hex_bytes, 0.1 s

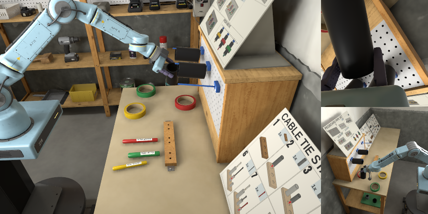R 40 477 1011, 80 60 -3, 32 -38 87, 56. Camera 643, -3 57 82, 100 5 0

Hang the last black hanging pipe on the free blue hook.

77373975A85383696E584
